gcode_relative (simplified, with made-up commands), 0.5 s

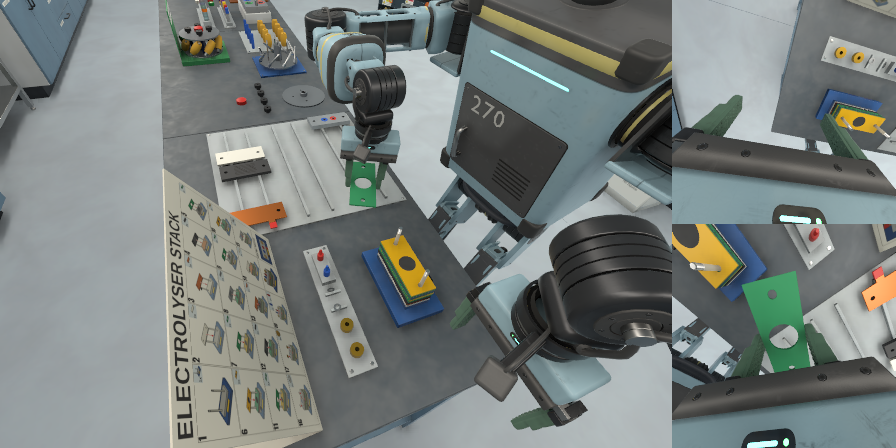R 391 -77 159, 1 0 -100, 85 -53 0, 55. L 475 336 227, 0 0 -100, -13 -99 0, 110. Base. Camera 713 333 619, -35 -54 -76, -88 48 6

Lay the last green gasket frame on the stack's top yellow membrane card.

T1 G91 G1 X-4.7 Y114.6 Z4.1 A0.0 B0.0 C19.6 S53.1
